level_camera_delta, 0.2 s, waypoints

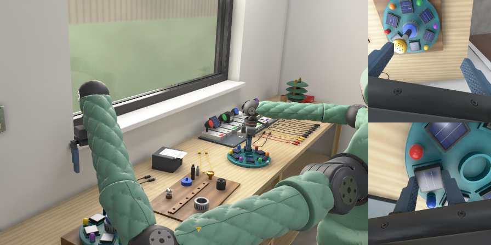R 365 761 1930, -1 100 0, -6 0 -100, 39. L -242 495 1075, 0 100 0, -81 0 -59, 110. Base. Camera 804, 1 31 95, 100 -4 0

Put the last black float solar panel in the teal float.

R500505500500500500494 L500500500500500500500 B500500500
